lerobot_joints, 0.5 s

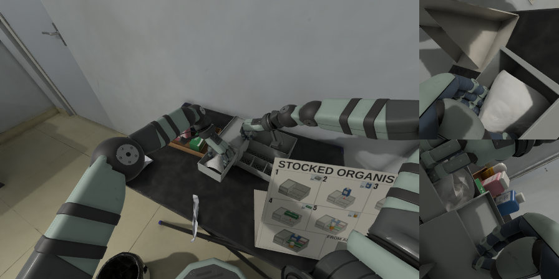R joints 142 47 18 103 8 -17 -86, 547 -260 860, 21 -2 -98, 59 80 11, 0, tips 12 32 104, 19 44 105, 6 42 105, -8 36 47. L joints 104 -15 47 44 11 -74 -115, 490 -127 821, -1 -5 -100, 71 71 -5, 48, tips 14 -10 105, 18 -72 106, 3 -69 105, -10 -67 102. Torso joints 596. Base. Head -12 46. Camera 132 -18 1329, 67 -14 -73, -20 -98 0
{"right_j1.pos": 141.7, "right_j2.pos": 47.4, "right_j3.pos": 18.3, "right_j4.pos": 103.4, "right_j5.pos": 8.3, "right_j6.pos": -16.7, "right_j7.pos": -86.4, "right_grip.pos": 0, "right_thumb_x.pos": 11.8, "right_thumb_y.pos": 31.7, "right_thumb_z.pos": 104.3, "right_index_x.pos": 19.4, "right_index_y.pos": 43.6, "right_index_z.pos": 104.5, "right_middle_x.pos": 5.7, "right_middle_y.pos": 41.9, "right_middle_z.pos": 104.5, "right_ring_x.pos": -8.4, "right_ring_y.pos": 36.1, "right_ring_z.pos": 46.7, "left_j1.pos": 104.1, "left_j2.pos": -14.5, "left_j3.pos": 46.6, "left_j4.pos": 43.6, "left_j5.pos": 11.1, "left_j6.pos": -74.4, "left_j7.pos": -115.0, "left_grip.pos": 59, "left_thumb_x.pos": 14.0, "left_thumb_y.pos": -10.3, "left_thumb_z.pos": 105.1, "left_index_x.pos": 17.6, "left_index_y.pos": -72.3, "left_index_z.pos": 105.7, "left_middle_x.pos": 3.3, "left_middle_y.pos": -69.0, "left_middle_z.pos": 105.1, "left_ring_x.pos": -10.1, "left_ring_y.pos": -67.5, "left_ring_z.pos": 102.5, "t1.pos": 595.5, "forward.pos": 0.0, "left.pos": 0.0, "turn_left.pos": 0.0, "pan.pos": -11.8, "tilt.pos": 46.4}

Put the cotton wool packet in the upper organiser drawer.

{"right_j1.pos": 141.2, "right_j2.pos": 47.3, "right_j3.pos": 18.2, "right_j4.pos": 103.5, "right_j5.pos": 8.2, "right_j6.pos": -16.5, "right_j7.pos": -86.5, "right_grip.pos": 0, "right_thumb_x.pos": 13.5, "right_thumb_y.pos": 42.7, "right_thumb_z.pos": 100.5, "right_index_x.pos": 19.7, "right_index_y.pos": 43.8, "right_index_z.pos": 104.7, "right_middle_x.pos": 5.1, "right_middle_y.pos": 37.7, "right_middle_z.pos": 102.3, "right_ring_x.pos": -8.3, "right_ring_y.pos": 35.7, "right_ring_z.pos": 47.1, "left_j1.pos": 106.8, "left_j2.pos": -14.2, "left_j3.pos": 47.7, "left_j4.pos": 43.6, "left_j5.pos": 11.1, "left_j6.pos": -76.6, "left_j7.pos": -113.5, "left_grip.pos": 61, "left_thumb_x.pos": 12.7, "left_thumb_y.pos": -7.4, "left_thumb_z.pos": 104.6, "left_index_x.pos": 17.6, "left_index_y.pos": -71.4, "left_index_z.pos": 105.3, "left_middle_x.pos": 3.3, "left_middle_y.pos": -70.6, "left_middle_z.pos": 105.1, "left_ring_x.pos": -10.2, "left_ring_y.pos": -68.9, "left_ring_z.pos": 102.5, "t1.pos": 595.2, "forward.pos": 0.0, "left.pos": 0.0, "turn_left.pos": 0.0, "pan.pos": -11.6, "tilt.pos": 46.4}
